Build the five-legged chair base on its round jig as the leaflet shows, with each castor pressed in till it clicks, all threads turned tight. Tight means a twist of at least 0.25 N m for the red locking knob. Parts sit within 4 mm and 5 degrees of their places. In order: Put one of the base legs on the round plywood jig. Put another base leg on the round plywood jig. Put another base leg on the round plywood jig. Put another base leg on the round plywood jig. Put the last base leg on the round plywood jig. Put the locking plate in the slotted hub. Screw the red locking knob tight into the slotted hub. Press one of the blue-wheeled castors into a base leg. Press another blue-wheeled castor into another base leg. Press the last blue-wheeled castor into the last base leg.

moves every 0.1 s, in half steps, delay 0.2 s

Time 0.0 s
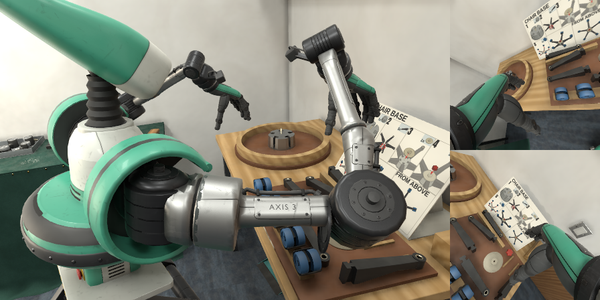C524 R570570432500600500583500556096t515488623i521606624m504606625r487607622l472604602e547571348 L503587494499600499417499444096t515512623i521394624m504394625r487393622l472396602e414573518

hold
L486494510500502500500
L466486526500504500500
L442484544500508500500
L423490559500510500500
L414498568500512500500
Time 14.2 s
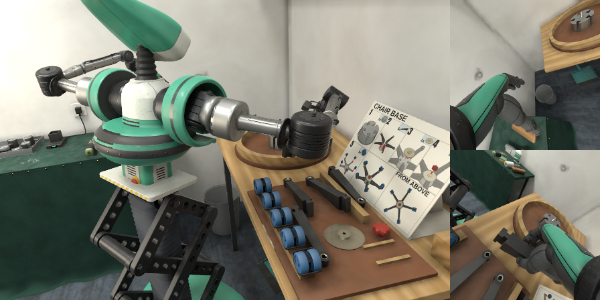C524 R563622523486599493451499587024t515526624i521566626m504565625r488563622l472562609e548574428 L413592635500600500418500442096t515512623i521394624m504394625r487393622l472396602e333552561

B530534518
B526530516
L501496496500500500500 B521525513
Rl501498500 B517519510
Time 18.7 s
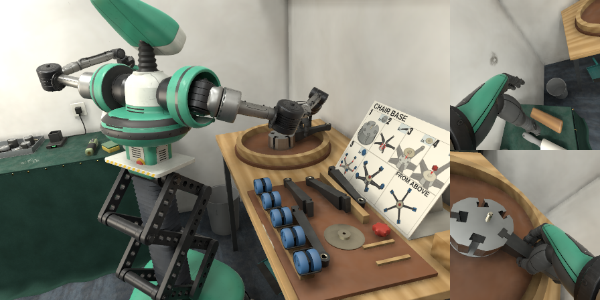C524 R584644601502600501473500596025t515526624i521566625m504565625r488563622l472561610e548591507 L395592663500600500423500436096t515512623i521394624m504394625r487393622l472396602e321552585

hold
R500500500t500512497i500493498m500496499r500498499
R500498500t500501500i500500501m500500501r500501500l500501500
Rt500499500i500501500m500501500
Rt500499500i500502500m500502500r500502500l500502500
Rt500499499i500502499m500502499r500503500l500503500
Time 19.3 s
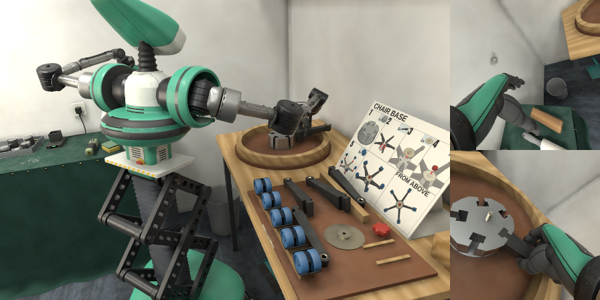C524 R584644601502600501473500596027t515524625i521567626m504565626r488564622l472562610e548591507 L395592663500600500423500436096t515512623i521394624m504394625r487393622l472396602e321552585

Rt500498500i500503500m500503500r500503500l500503500
R500498500t500493500i500508500m500509500r500511500l500512500
Rt500491500i500510500m500511500r500512500l499517500
Rt500494500r500510500l500513500
Rl501506499
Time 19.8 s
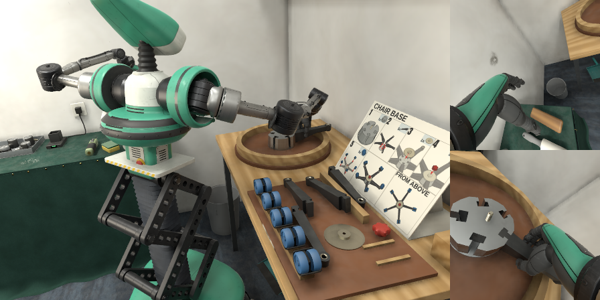C524 R584644601503600501473500596036t515521624i521572626m504570626r488569622l472568610e548591507 L395592663500600500423500436096t515512623i521394624m504394625r487393622l472396602e321552585

hold
R500484500
R498458501500502500500
R485438506500508500500
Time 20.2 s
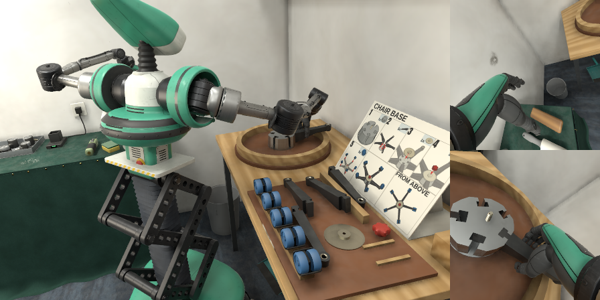C524 R584644601503600501473500596049t515514624i521579625m504579625r488579622l472581609e548591507 L395592663500600500423500436096t515512623i521394624m504394625r487393622l472396602e321552585

R466434512501516502500
R445450520503524503500e509482473
R436474524504532505500
R431492528502536508500
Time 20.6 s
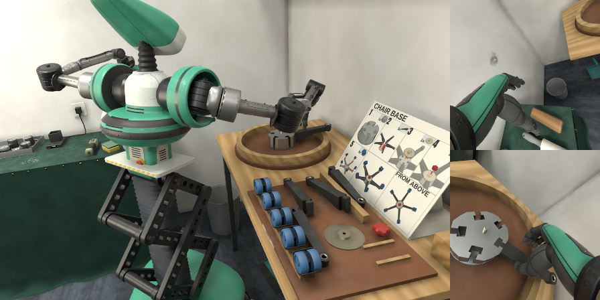C524 R580633603502600501479500598049t515514624i521579625m504579625r488579622l473581609e549588504 L395592663500600500423500436096t515512623i521394624m504394625r487393622l472396602e321552585

R429500529502536508500
R427500529502534508500
R429500527502534508500
R429500527502536508500
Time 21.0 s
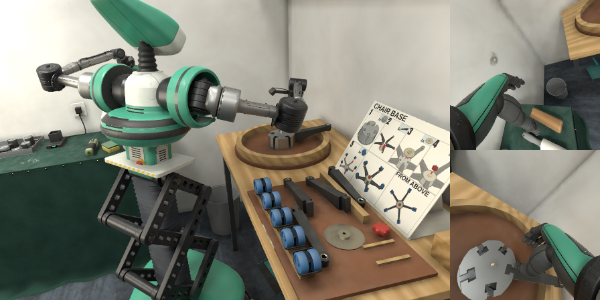C524 R567629609498600503503497600049t515514624i521579625m504579625r488579622l473581609e550587501 L395592663500600500423500436096t515512623i521394624m504394625r487393622l472396602e321552585

R429500529502536506500
R429500529502536506500
R429500529500534508500
R439500526500530508500
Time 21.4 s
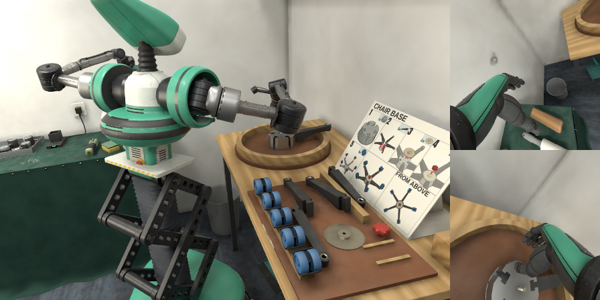C524 R551629615494600506528496596049t515514624i521579625m504579625r488579622l473581609e549589503 L395592663500600500423500436096t515512623i521394624m504394625r487393622l472396602e321552585

R450498521500526506500e491508534
R466498514501518504500
R485498506
hold
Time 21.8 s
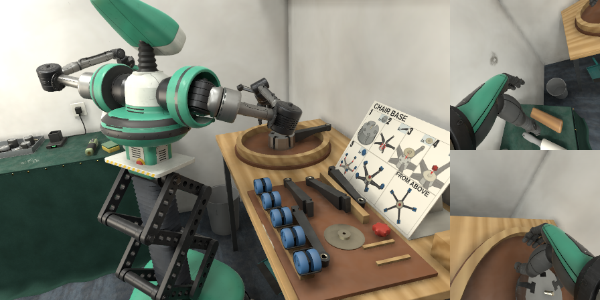C524 R538630620490599508549498587049t515514624i521579625m504579625r488579622l473581609e547592511 L395592663500600500423500436096t515512623i521394624m504394625r487393622l472396602e321552585

hold
hold
B500499497
B500497490
B501495479
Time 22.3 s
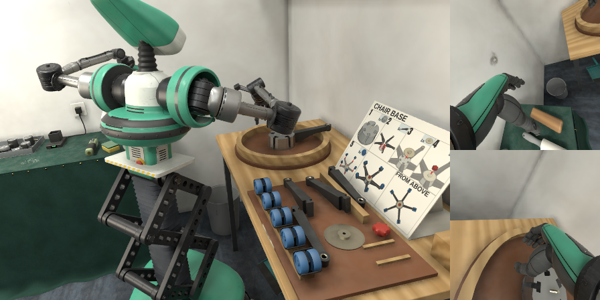C524 R536630621490599509552498585049t515514624i521579625m504579625r488579622l473581609e547592512 L395592663500600500423500436096t515512623i521394624m504394625r487393622l472396602e321552585

B501492467
B501489455
B501486446
R501498498500500500500 B501484437
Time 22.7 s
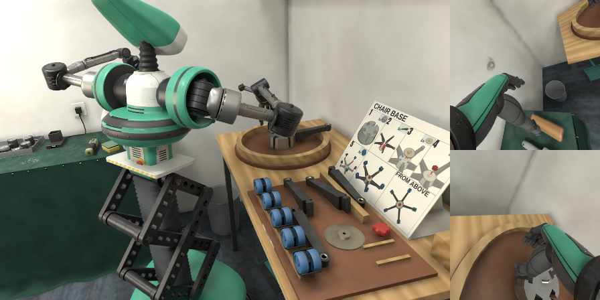C524 R543629614491599509557498582049t515514624i521579625m504579625r488579622l473581609e548592504 L405592664500600500420500440096t515512623i521394624m504394625r487393622l472396602e326552590

B501483430
B501481425
B501480421
B501480419
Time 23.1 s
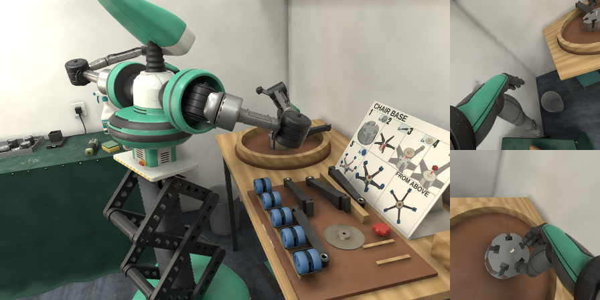C524 R564629588492599510570498571049t515514624i521579625m504579625r488579622l473581609e548592480 L436592662500600500411500455096t515512623i521394624m504394625r487393622l472396602e345552604

B501480419
B501480421
B501481424
B501482430
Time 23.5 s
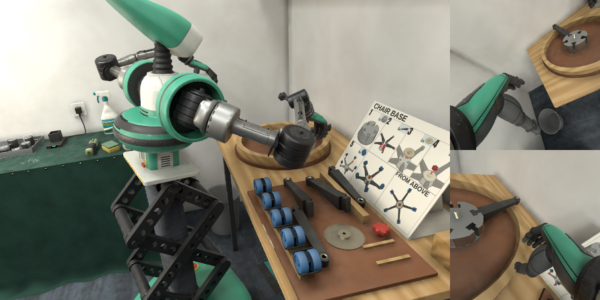C524 R582629550495599512585498553049t515514624i521579625m504579625r488579622l473581609e542592448 L475592651500600500403500477096t515512623i521394624m504394625r487393622l472396602e374552616

B501484437
B501486445
B501489455
B500492466
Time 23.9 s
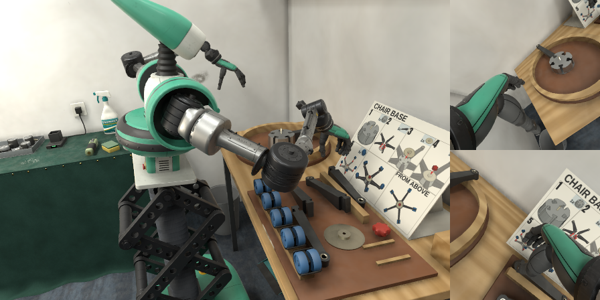C524 R591629513497599513594498534049t515514624i521579625m504579625r488579622l473581609e531592422 L507592634500600500400500498096t515512623i521394624m504394625r487393622l472396602e401552621

B500495477
B500497489
hold
hold
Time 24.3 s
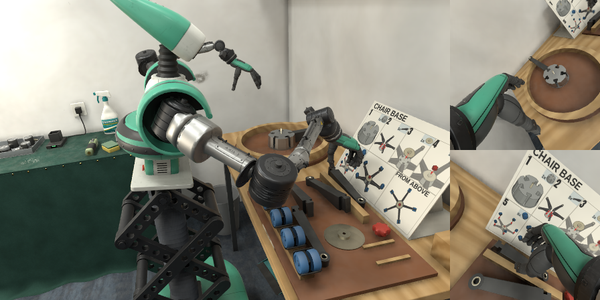C524 R592629494499599513597498524049t515514624i521579625m504579625r488579622l473581609e522592409 L522592623500600500400500509096t515512623i521394624m504394625r487393622l472396602e414552621

hold
R500500500
hold
hold
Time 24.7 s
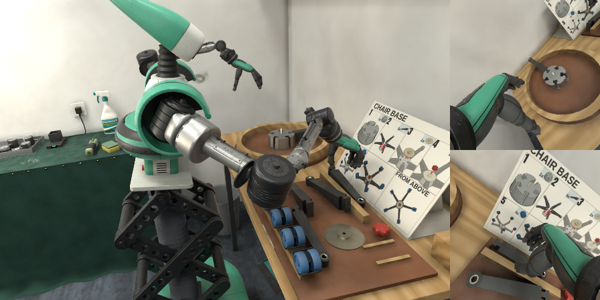C524 R592629493499599513597498523049t515514624i521579625m504579625r488579622l473581609e522592409 L522592622500600500400500509096t515512623i521394624m504394625r487393622l472396602e415552621

R500510506500498500500
R501518510
R500518508500498500500
R501508504
hold
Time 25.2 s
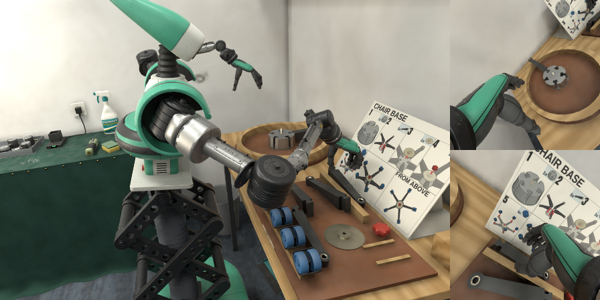C524 R592632494499599513597498524049t515514624i521579625m504579625r488579622l473581609e522593410 L522592623500600500400500509096t515512623i521394624m504394625r487393622l472396602e415552621

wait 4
R499498498
hold
hold
hold
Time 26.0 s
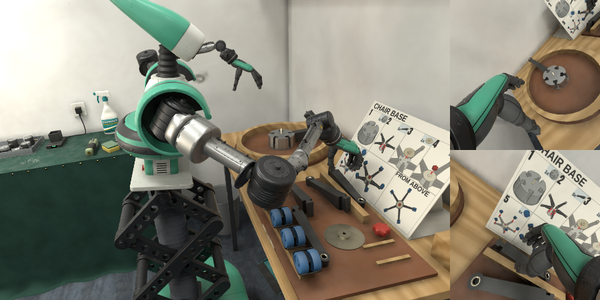C524 R592633495499599513597498525049t515514624i521579625m504579625r488579622l473581609e522594410 L522592623500600500400500509096t515512623i521394624m504394625r487393622l472396602e415552621

R502524501501498502500t500506500i500495500m500495500r500495500l500494500
R503546503
R501556504t500506500i500495500m500495500r500495500l500494500
R499550504500498500500t500504500i500495500m500495500r500494500l500494500
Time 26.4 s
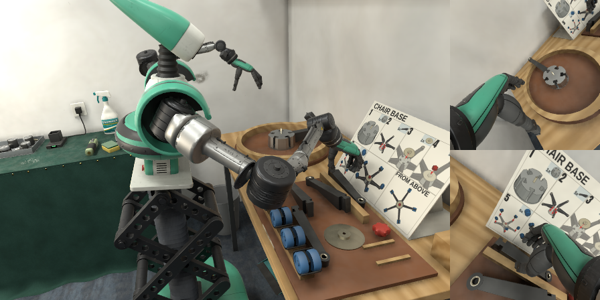C524 R593636495498599513597499526044t515517624i521576626m504576625r488577622l472578609e522594410 L522592623500600500400500509096t515512623i521394624m504394625r487393622l472396602e415552621

R499530502t500504500i500495500m500495500r500494500l500495500
R499510502t500504500i500495500m500495500r500494500l500495500
Rt500504500i500494500m500495500r500494500l500495500
Rt500505500i500499500m500495500r500494500l500495500
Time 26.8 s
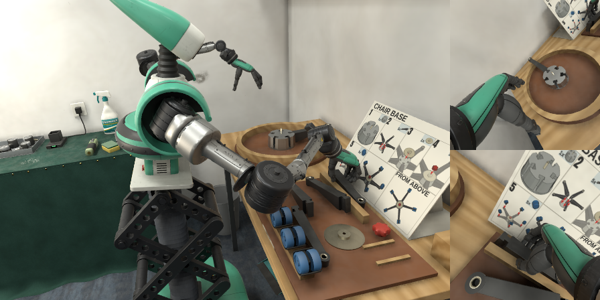C524 R593644495498599513596499527032t515522624i521570626m504569625r488569622l472570609e521598411 L522592623500600500400500509096t515512623i521394624m504394625r487393622l472396602e415552621

Rt500505500m500495500r500494500l500495500
Rt500505499i500496499m500499499
Rt501515496i500491498m500497498r500497499
Rt502523493i500487497m500495498r500495498
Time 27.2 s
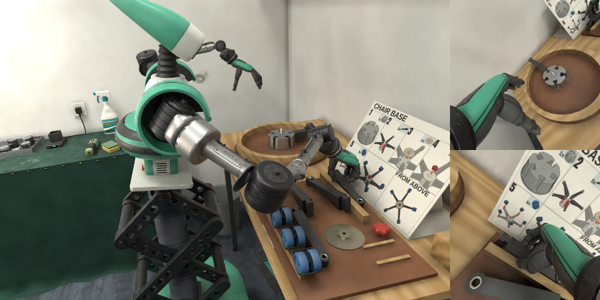C524 R593644495498599513596499527028t515524625i521568626m504566626r488563623l472564609e521598412 L522592623500600500400500509096t515512623i521394624m504394625r487393622l472396602e415552621

Rt502525492i500487496m500494498
Rt502525492i500486496m500493498l500499500
hold
Rl500499500
R500496500
R500470500
R499436504
R495408520499498498500e521468509
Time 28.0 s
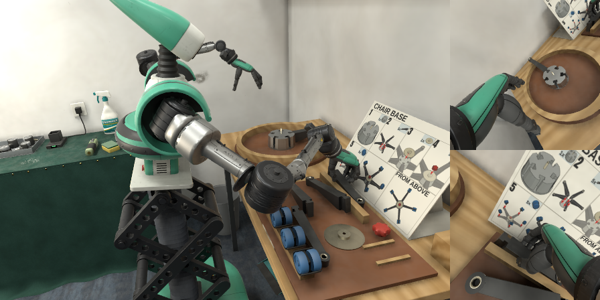C524 R593644495497599513596499527025t515526624i521566625m504565625r487563622l472562609e521598412 L522592623500600500400500509096t515512623i521394624m504394625r487393622l472396602e415552621

R488404539498496499500e530468525
R481424570495492497500e537478548
R473454593493490498500e538490568
R469478609493488498500e534496582
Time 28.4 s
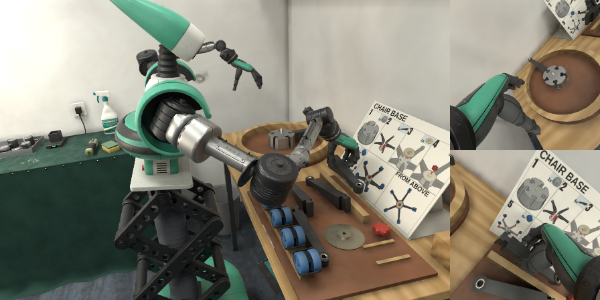C524 R592628499498599512596498528025t515526624i521566625m504565625r487563622l472562609e525592413 L522592622500600500400500509096t515512623i521394624m504394625r487393622l472396602e415552621

R469490611493488498500e529498587
R467496611493488498500e524498591
R465500610493488498500e518496593
R467498611495488497500e512492594
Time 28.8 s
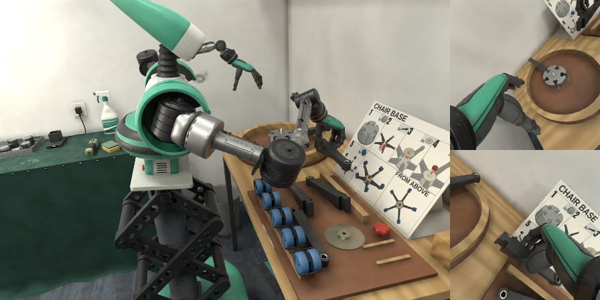C524 R586622521499600507593499536025t516526624i521566625m504565625r487563622l472562609e532591429 L522592623500600500400500509096t515512623i521394624m504394625r487393622l472396602e415552621

R467498611495488497500e505488598
R467496611495486495500
R467496611493486496500
R468498607493488498500t500524492i499486496r501495498e486476602
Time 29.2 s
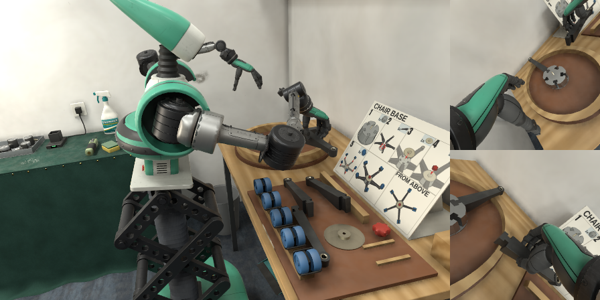C524 R579622544499600502590500544025t516526624i521566625m504565625r487563622l472562609e535590450 L522592623500600500400500509096t515512623i521394624m504394625r487393622l472396602e415552621

R468500601496490499500e485460594
R476506577498492499500e487458570
R486512552498494499500e488468545
R495512524499496498500e496480522
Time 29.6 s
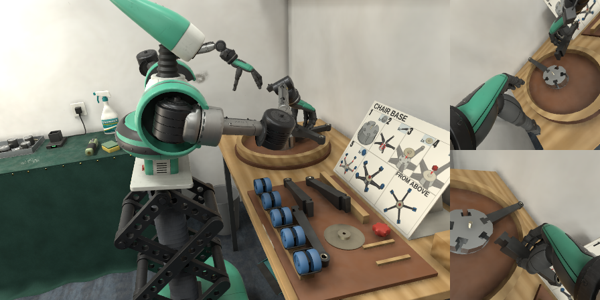C524 R573622567500600497586501552025t516526624i521567625m504565625r487563622l472562609e533584471 L522592623500600500400500509096t515512623i521394624m504394625r487393622l472396602e415552621

R498508507e501488504
hold
hold
hold
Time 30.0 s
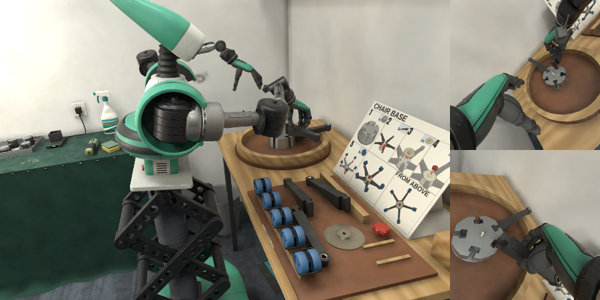C524 R571625574501600496584501554025t516526624i521567625m504565625r488563622l472562609e531579478 L522592623500600500400500509096t515512623i521394624m504394625r487393622l472396602e415552621

hold
R498502501500498500500
R496506499498496499500e502492499
R496510499498494499500e503488497
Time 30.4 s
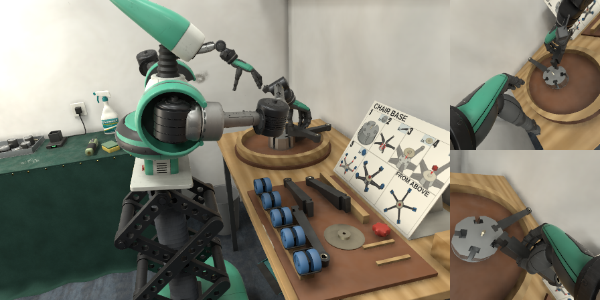C524 R571625574501600496584501554025t516526624i521567625m504565625r488563622l472562609e532579477 L522592623500600500400500509096t515512623i521394624m504394625r487393622l472396602e415552621

R498512499e503490497
R498516499500498500500t499524492m501493497
R498520501
R500528500
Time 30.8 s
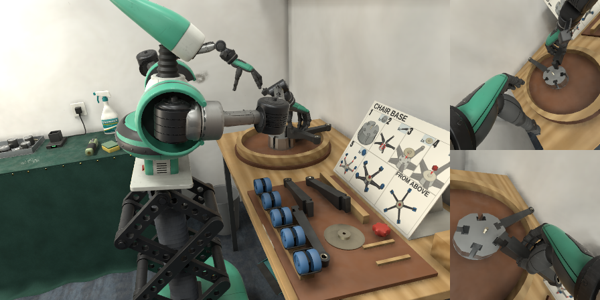C524 R570628574502600495582501557025t516526624i521567625m504565625r488563622l472562609e532577477 L522592623500600500400500509096t515512623i521394624m504394625r487393622l472396602e415552621

R499536498
R498538499
R498536501
R498530501
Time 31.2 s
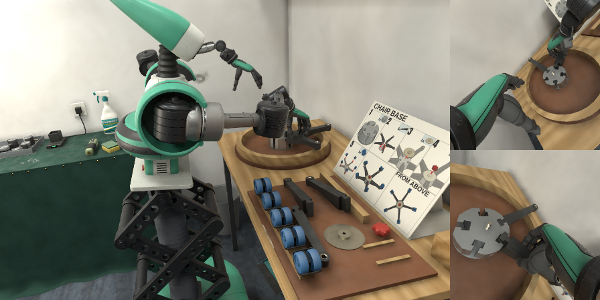C524 R570634574502600495582501557025t515526624i521566625m504565625r488563622l472562609e531580477 L522592623500600500400500509096t515512623i521394624m504394625r487393622l472396602e415552621

R500520500
R500510500
hold
hold
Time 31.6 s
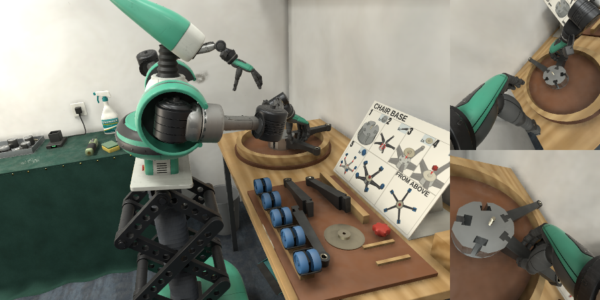C524 R570640574502600496582501557025t515526624i521566625m504565625r488562622l472562609e530583478 L522592623500600500400500509096t515512623i521394624m504394625r487393622l472396602e415552621

hold
Rt499513497i500493498m500497499r500498499
R500500500t500501500i500500501m500500501r500500501
Rt500499500i500501500m500501500r500501500l500501500
Rt500499500i500501500m500502500r500502500l500502500
Rt500499499i500502499m500502499r500502499l500503500
Rt500498500i500503500m500503500r500503500l500503500
Rt500493500i500508500m500508500r500511500l500512500
Rt500491500i500509500m500511500r500512500l500513500
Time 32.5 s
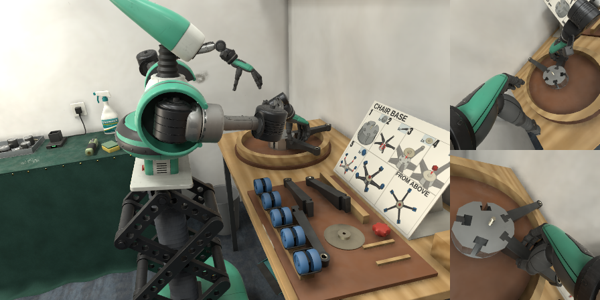C524 R570640574502600495582501557030t515523624i521569626m504567625r487565622l472564609e530583478 L522592623500600500400500509096t515512623i521394624m504394625r487393622l472396602e415552621

Rt500494500r500511500l500512500
Rl500507500
hold
R500482500
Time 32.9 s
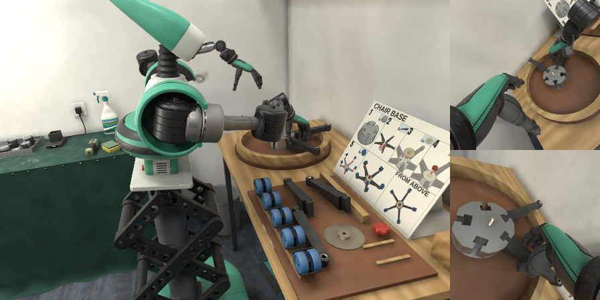C524 R570640574502600495582501557048t515515624i521578625m504578625r487577622l472578609e530584478 L522592623500600500400500509096t515512623i521394624m504394625r487393622l472396602e415552621

R500452500
R501422496
R500402492e516450489
R499394484e519434480
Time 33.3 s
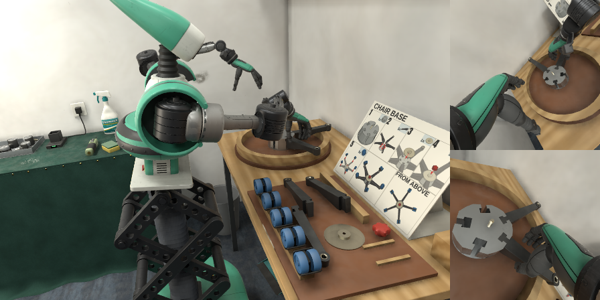C524 R570636574502600495582501557049t515515624i521578625m504579625r487580622l472581609e531582478 L522592623500600500400500509096t515512623i521394624m504394625r487393622l472396602e415552621

R499394473e518444470
R499398459e518462462
R499404444500502500500
R498416428
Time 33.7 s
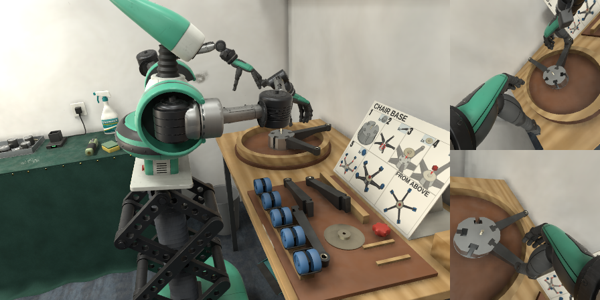C524 R570615571503600496582500557049t515515624i521578625m504579625r487580622l472581609e534571473 L522592623500600500400500509096t515512623i521394624m504394625r487393622l472396602e415552621

R497428416500502500500
R496442405499504502500
R494456400499504502500
R494470393e503492403
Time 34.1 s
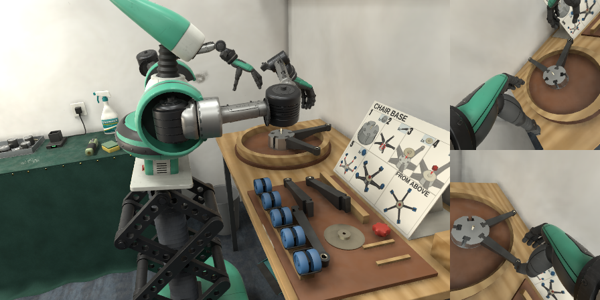C524 R569597557503600496583499556049t515515624i521579625m504579625r487580622l472581609e538565460 L522592623500600500400500509096t515512623i521394624m504394625r487393622l472396602e415552621

R494482391501504502500e496496399
R493488390
R493496388499504502500
R493500388499504502500
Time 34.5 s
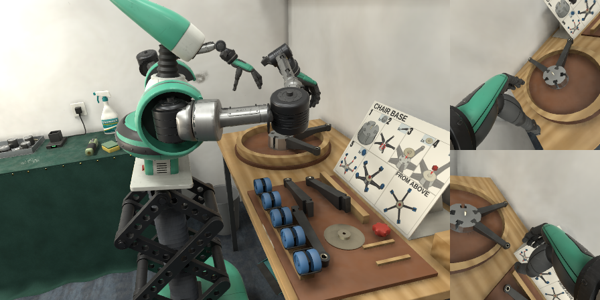C524 R568589535503600497584499554049t515515624i521579625m504579625r487580622l472581609e539564440 L522592623500600500400500509096t515512623i521394624m504394625r487393622l472396602e415552621

R493502388
R495502387501504502500e456506396
R495502387e447502401
R493500390499504502500e439502405
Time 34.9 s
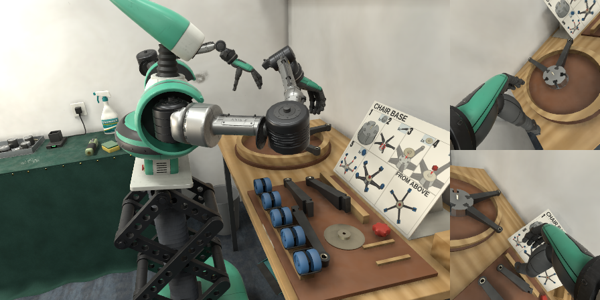C524 R566589512502600497585499552049t515515624i521579625m504579625r487580622l472581609e533566419 L522592623500600500400500509096t515512623i521394624m504394625r487393622l472396602e415552621

R493500390499504502500e430500410
R493502390501504502500
R493500390
R493500390501504502500
